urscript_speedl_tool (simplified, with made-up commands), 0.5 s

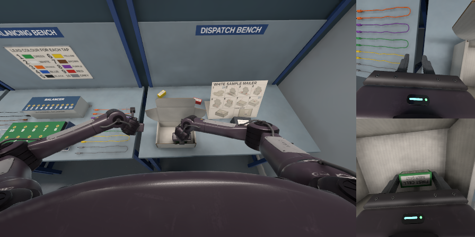R 23 770 307, 0 98 21, 100 0 1, 87. L -268 659 344, -25 87 43, 96 26 4, 34. Base. Camera 791, 0 85 53, 100 0 0

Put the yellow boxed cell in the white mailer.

right: speedl(in_tool([0.000, 0.003, -0.001, 0.00, 0.00, 0.00]), a=5)
right: rq_move(54)
left: speedl(in_tool([0.000, 0.000, 0.000, 0.00, 0.00, 0.00]), a=5)
left: rq_move(175)
set_base([0.000, 0.000, 0.000])
